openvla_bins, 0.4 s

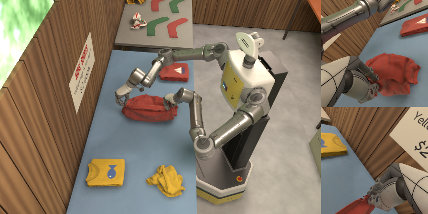R -239 -18 1870, -4 67 74, -93 25 -28, 0, tips 17 42 135, 25 55 136, 10 58 137, -11 51 132. L 67 2 1868, -4 67 74, 70 55 -46, 0, tips 20 -57 129, 27 -66 137, 5 -56 134, -11 -53 131. Base. Camera 1590, 4 -67 -74

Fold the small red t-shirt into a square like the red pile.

124 179 132 128 128 128 0 128 128 128 128 128 128 128 128 128 128 128 128 125 180 132 128 124 123 0 128 128 128 128 128 128 128 128 128 128 128 128 128 128 128
